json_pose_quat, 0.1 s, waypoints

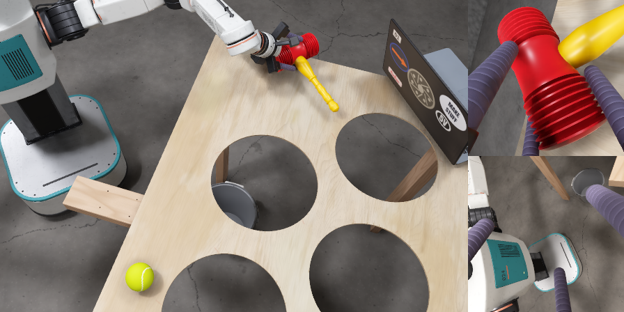R 441 -79 1204, -4 75 -66, 97 17 14, 116. L 538 801 1002, -6 77 -64, 89 -25 -38, 86. Camera 1261 193 1984, -42 25 -87, 47 88 3
{"right": {"position": [0.441, -0.079, 1.204], "rotation": [0.273, -0.562, -0.716, -0.312], "gripper": 0.116}, "left": {"position": [0.538, 0.801, 1.002], "rotation": [0.376, -0.764, -0.485, -0.197], "gripper": 0.086}}

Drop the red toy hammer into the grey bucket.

{"right": {"position": [0.441, -0.079, 1.203], "rotation": [0.272, -0.562, -0.716, -0.313]}, "left": {"position": [0.536, 0.769, 1.028], "rotation": [0.380, -0.761, -0.488, -0.196], "gripper": 0.072}}
